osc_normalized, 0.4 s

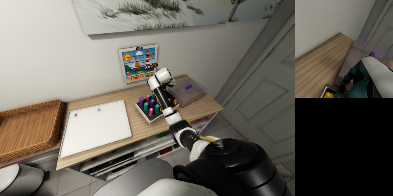R 541 -454 132, 34 2 -94, 9 -100 1, 2, tips 16 34 124, 16 57 126, 6 45 62, -10 43 56, -22 42 51. Base. Head -29 46. Camera 68 -43 640, 60 -33 -73, -48 -88 0

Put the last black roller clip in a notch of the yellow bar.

[0.007, 0.024, -0.001, -0.095, -0.004, -0.022, 1.00, 0.000, 0.000, 0.000, 0.000, 0.000, 0.000, 0.000, 0.000, 0.000, 0.000, 0.000, 0.000, 0.000, 0.000, 0.000, 0.000, 0.000, 0.000, 0.000, 0.000]
